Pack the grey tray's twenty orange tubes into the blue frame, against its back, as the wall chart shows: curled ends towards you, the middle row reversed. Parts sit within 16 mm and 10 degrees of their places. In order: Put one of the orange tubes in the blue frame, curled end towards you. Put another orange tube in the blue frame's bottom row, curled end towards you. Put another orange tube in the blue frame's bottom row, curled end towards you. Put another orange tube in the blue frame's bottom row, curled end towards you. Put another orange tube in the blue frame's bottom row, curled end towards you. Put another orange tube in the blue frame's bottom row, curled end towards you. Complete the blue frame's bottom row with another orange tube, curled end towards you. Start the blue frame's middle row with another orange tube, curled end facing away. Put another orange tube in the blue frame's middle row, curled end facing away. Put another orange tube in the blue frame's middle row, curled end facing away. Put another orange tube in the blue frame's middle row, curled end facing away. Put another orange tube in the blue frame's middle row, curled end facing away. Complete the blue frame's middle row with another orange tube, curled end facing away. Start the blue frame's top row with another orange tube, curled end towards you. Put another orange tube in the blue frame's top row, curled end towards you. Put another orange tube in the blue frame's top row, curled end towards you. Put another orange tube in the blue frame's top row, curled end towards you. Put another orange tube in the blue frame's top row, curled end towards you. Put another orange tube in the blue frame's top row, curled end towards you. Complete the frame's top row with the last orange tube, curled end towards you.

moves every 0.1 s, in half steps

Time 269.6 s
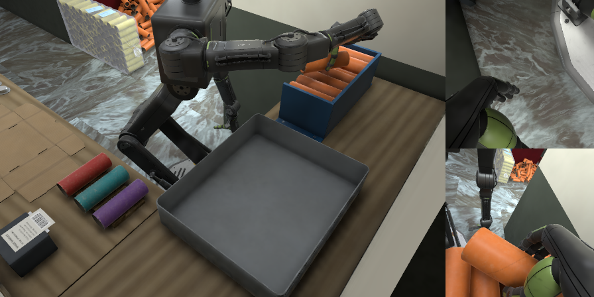C546 R591670524480598497472497596049t515513625i521577626m504576626r487575622l472575609e548627464 L501835608437572529426433508096t515512623i521394624m504394625r487393622l472396602e493711598

R561490571515582500500
R559490571515580498500
R556490568516576496500t499513498m500498499
R550490560514568494500
R535492545510552493500
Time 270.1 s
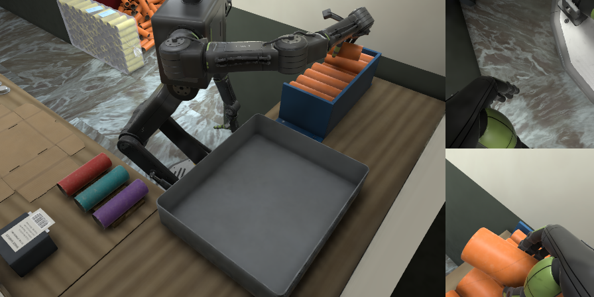C546 R607668545488597522542485590049t515513625i521577626m504576625r487575622l472575609e548626463 L501835609437572529426433507096t515512623i521394624m504394625r487393622l472396602e493711598

R523494529506536493500
R511496513503518497500t500515498m500497499
Ri500491498
hold
R499498498501500498500i500492499
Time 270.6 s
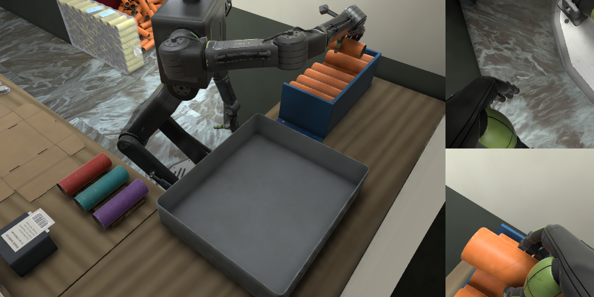C546 R611667549493596526555482581049t515513624i521577625m504576625r487575622l472575609e547624463 L501835609437572529426433507096t515512623i521394624m504394625r487393622l472396602e493711598

Rt501516498i500491499
R498500499t500513499i500493500m500498500
R504516499498502499500t500504500i500497500m500499500r500499500
R513534499t500499500i500501500m500501500r500501500l500501500e504536514
R516548496499502498500t500499500e505548512
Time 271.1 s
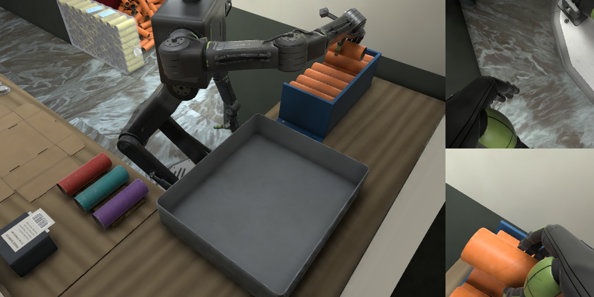C546 R612671549494596526556482581051t515511625i521578626m504576625r487575622l472575609e548628465 L500835609437572529426433507096t515512623i521394624m504394625r487393622l472396602e493711598

R514556494
R512552493l500501500
R508544492
R504532493
R502520494t500495500i500506500m500508500r500509500l500509500
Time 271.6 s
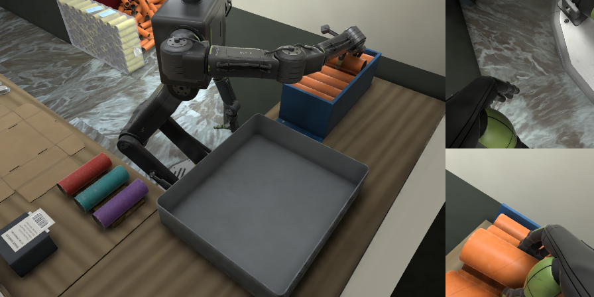C546 R616685548495597525556482581052t515510624i521579625m504577625r487576622l472576609e548638467 L501835609437572529426433507096t515512623i521394624m504394625r487393622l472396602e493711599

R501510496t500494500i500509500m500509500r500511500l500513500
Rt500493500r500509500l500510500
Ri500503500m500508501r500511500
R498506499t500493499r500510500l500501500
R498506499i500499500m500507501r500510500
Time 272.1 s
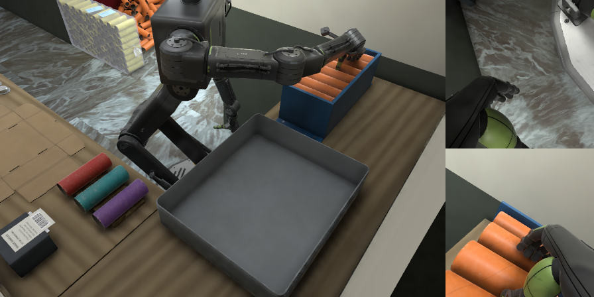C546 R616685547496597526556481580062t515508625i521587625m504583625r488583621l472589609e548639467 L501835609437572529426433507096t515512623i521394624m504394625r487393622l472396602e493711599

Rr500510500
R498502499t499494500m500507501
R498482501t499494500m500507501r499509500
R496458501t499488500i500505500m500513501r499514500l501503499
R477434492t500483499i500513500m500515499r499514500l500509497e499452473
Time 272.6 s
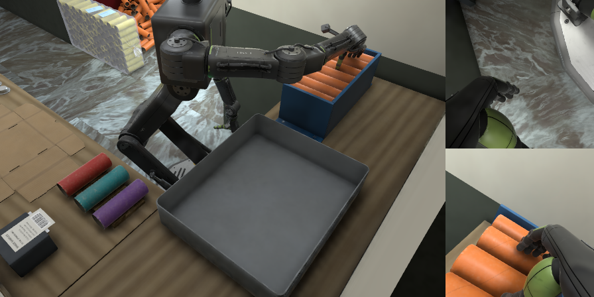C546 R616681548496597525556481581073t515502624i521587625m504592626r487594621l472590609e548636467 L501835608437572529426433508096t515512623i521394624m504394625r487393622l472396602e493711599

R455424481t500490500m500509499r500507500
R439424474t501498500m500503500r500501500l499507497
R428428474500500500500m500498500
R425428473t500503500
R425430473t500501500e469436441
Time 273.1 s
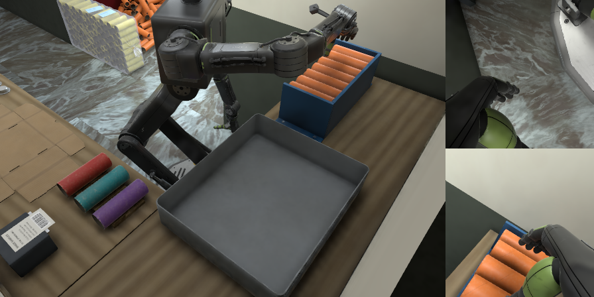C546 R600662542496597525557481580090t515494624i521599625m504600625r487601621l472600605e544620449 L500835608437572529426433507096t515512623i521394624m504394625r487393622l472396602e493711598

R427430473e465438447
R428434474e465448453
R442448477e470462465
R459462484
R479478492
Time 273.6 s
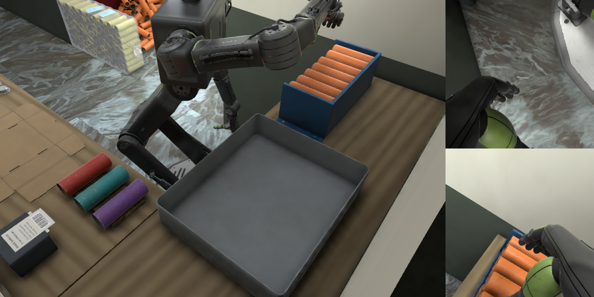C546 R584647535496597525557481580090t515494624i521599625m504599625r487600621l472600605e535607438 L500835608437572529426433507096t515512623i521394624m504394625r487393622l472396602e493711598

hold
hold
hold
hold
hold
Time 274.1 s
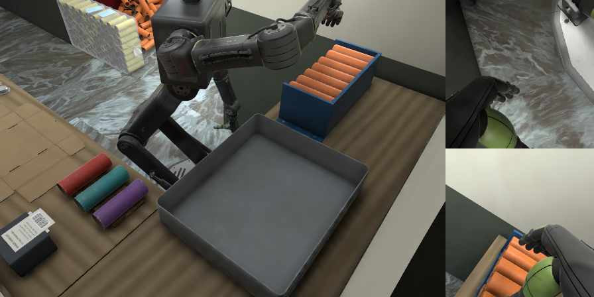C546 R584646535495597525557482580090t515494624i521599625m504599625r487600621l472600605e535607437 L501835608437572529426433507096t515512623i521394624m504394625r487393622l472396602e493711598

hold
hold
hold
hold
hold
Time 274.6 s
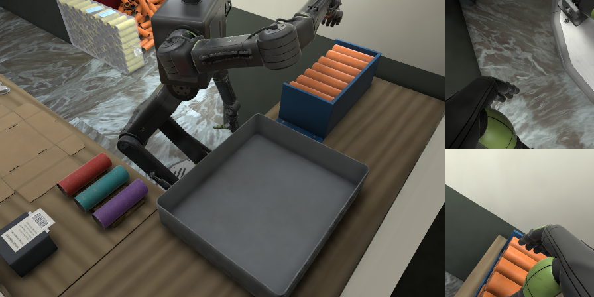C546 R584646535495597525557482580090t515494624i521599625m504599625r487600621l472600605e535607437 L501835609437572529426433507096t515512623i521394624m504394625r487393622l472396602e493711598

done
